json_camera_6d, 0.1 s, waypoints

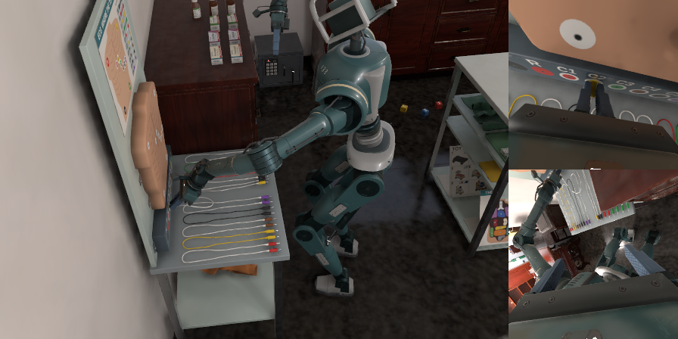R 81 -453 1740, -6 99 11, 5 -11 99, 110. L -294 126 1676, -64 61 48, -10 -67 73, 10. Base. Camera 2028, -4 -73 -68
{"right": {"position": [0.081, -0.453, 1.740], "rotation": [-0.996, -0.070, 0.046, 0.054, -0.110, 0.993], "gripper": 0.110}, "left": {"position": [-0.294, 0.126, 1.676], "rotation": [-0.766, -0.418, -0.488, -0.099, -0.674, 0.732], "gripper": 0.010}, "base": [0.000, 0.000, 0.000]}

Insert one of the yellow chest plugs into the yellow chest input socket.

{"right": {"position": [0.080, -0.453, 1.739], "rotation": [-0.997, -0.064, 0.046, 0.053, -0.119, 0.991], "gripper": 0.110}, "left": {"position": [-0.304, 0.127, 1.674], "rotation": [-0.755, -0.427, -0.498, -0.102, -0.673, 0.732], "gripper": 0.000}, "base": [0.001, 0.000, 0.000]}
